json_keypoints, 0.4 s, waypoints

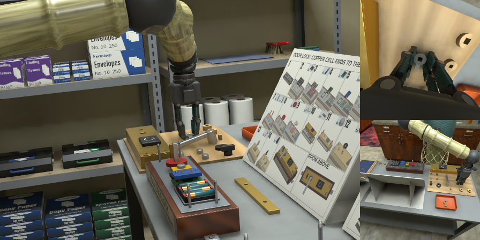R 709 253 28, 0 0 -100, 100 7 0, 27. Camera 509 -1206 381, 12 97 -21, 99 -14 -8
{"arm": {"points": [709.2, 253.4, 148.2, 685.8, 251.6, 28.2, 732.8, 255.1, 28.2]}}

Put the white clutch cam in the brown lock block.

{"arm": {"points": [701.8, 217.2, 194.6, 692.1, 216.5, 74.6, 712.0, 218.0, 74.6]}}
